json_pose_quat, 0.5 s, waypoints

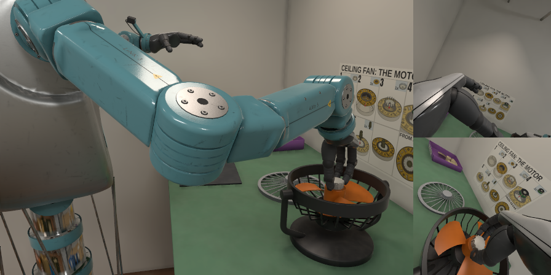R 508 -444 149, -1 -1 -100, 99 14 -1, 33, tips 14 23 124, 24 71 125, 6 71 126. L 460 97 431, 10 -96 -26, -98 -5 -19, 96, tips 15 12 123, 21 -106 124, 4 -106 125. Base. Camera -36 -783 431, 52 80 -30, 83 -55 -2
{"right": {"position": [0.508, -0.444, 0.149], "rotation": [0.000, -0.656, -0.754, 0.005], "gripper": 0.033, "thumb": [0.014, 0.023, 0.124], "index": [0.024, 0.071, 0.125], "middle": [0.006, 0.071, 0.126]}, "left": {"position": [0.460, 0.097, 0.431], "rotation": [0.360, 0.533, -0.589, 0.489], "gripper": 0.096, "thumb": [0.015, 0.012, 0.123], "index": [0.021, -0.106, 0.124], "middle": [0.004, -0.106, 0.125]}, "base": [0.000, 0.000, 0.000]}

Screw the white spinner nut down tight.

{"right": {"position": [0.509, -0.446, 0.149], "rotation": [0.000, -0.229, -0.973, 0.003], "gripper": 0.035, "thumb": [0.015, 0.022, 0.124], "index": [0.023, 0.072, 0.125], "middle": [0.006, 0.071, 0.125]}}
